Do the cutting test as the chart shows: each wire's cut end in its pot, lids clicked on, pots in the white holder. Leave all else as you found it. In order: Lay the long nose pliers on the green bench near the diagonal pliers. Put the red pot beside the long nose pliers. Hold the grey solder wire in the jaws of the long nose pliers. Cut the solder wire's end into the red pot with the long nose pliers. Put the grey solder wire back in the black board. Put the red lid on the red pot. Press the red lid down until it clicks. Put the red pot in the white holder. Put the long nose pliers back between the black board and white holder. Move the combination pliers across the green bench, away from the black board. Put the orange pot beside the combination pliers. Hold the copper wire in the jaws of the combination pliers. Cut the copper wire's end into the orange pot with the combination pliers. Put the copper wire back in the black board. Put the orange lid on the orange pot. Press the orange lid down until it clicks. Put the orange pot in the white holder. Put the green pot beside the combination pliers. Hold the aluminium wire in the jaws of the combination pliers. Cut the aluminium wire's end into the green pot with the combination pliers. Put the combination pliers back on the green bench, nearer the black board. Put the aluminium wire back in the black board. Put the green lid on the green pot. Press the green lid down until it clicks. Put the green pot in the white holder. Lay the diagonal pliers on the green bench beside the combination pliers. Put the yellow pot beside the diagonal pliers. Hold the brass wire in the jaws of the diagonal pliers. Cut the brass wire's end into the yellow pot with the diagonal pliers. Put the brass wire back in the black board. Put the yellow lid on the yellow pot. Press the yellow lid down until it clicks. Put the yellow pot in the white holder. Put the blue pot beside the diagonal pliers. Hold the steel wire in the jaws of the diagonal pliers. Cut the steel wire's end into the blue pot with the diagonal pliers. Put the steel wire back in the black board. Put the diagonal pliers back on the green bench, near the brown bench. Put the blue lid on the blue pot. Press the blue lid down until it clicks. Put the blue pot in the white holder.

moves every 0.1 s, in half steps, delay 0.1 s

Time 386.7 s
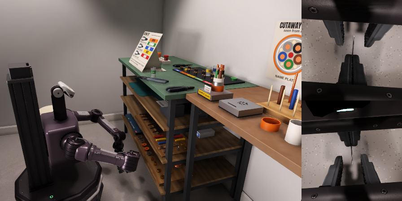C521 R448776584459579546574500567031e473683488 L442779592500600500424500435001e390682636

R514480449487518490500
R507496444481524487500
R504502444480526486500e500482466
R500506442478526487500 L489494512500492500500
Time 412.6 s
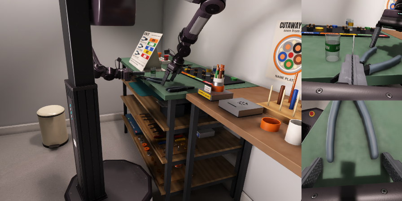C521 R525586548465591523554500584101e559480471 L491577572599500516516500401001e390518593

R499498498500500500494
R499498498500500500494
R499498498500500500494
R499500498500500500494
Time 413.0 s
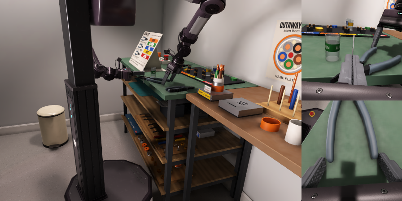C521 R525585548464591523554500584089e559480471 L491577572599500516516500401001e390518593

R499500498500500500494
R499500498500500500494
R499498498502500499494
R499498498502500499494
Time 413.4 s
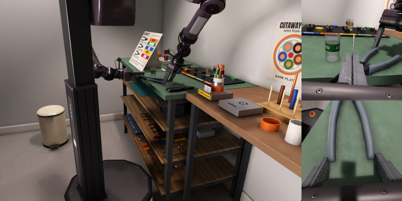C521 R525586548464591523554500584077e559480471 L491577572599500516516500401001e390518593

R500498497500500500494
R500500497500500500494
R499500498500500500494
R499498498500500500494
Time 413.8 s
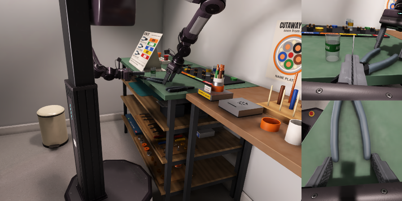C521 R525586548465591523554500584065e559480471 L491577572599500516516500401001e390518593

R499498498500500500494
R499500498500500500494
hold
hold
R499500498500500500494
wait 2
R499474498 L499474498
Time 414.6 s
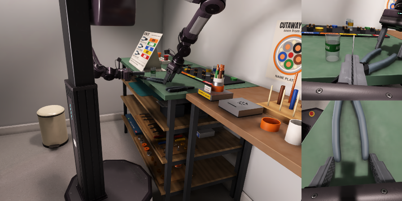C521 R525585548465591523554500584060e559480471 L491577572599500516516500401001e390518593

R499448498e508468491 L499448498
R499434498e509458489 L499434498
R497430497 L497430497
R500428500 L500428500
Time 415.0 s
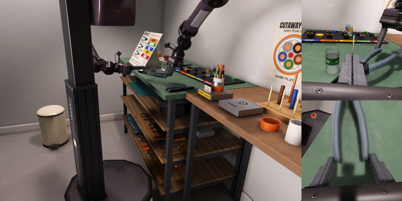C521 R525575548465591523554500584060e561474469 L491567572599500516516500401001e388514597

R505430503 L505430503
R519440516 L519440516
R532450528 L532450528
R544470539 L544470539
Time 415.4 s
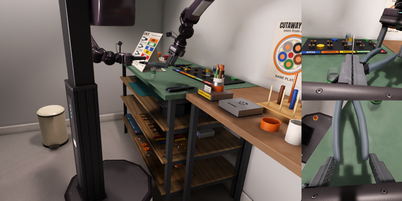C521 R528561551465591523554500584060e562467467 L494553574599500516516500401001e386506604

R549488542 L549486542
R549498542 L549494542
R543498537e495494544 L543496537
R523498520e496490530 L524498522
